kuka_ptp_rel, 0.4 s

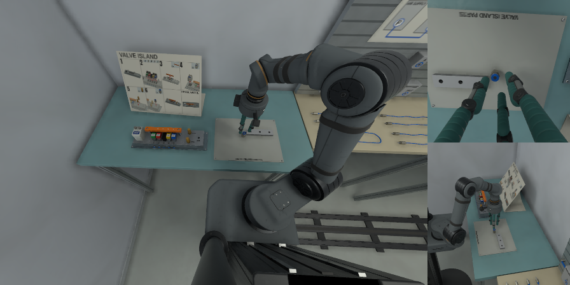R joints 59 -92 14 109 -18 65 -30, 411 41 81, 1 1 -100, -72 70 0, 36. Torso joints 683. Base. Camera 6 171 645, 49 2 -87, 4 -100 0

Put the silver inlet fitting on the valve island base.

PTP_REL {A1 0.38, A2 0.80, A3 1.39, A4 0.55, A5 0.60, A6 -1.41, A7 -3.13}
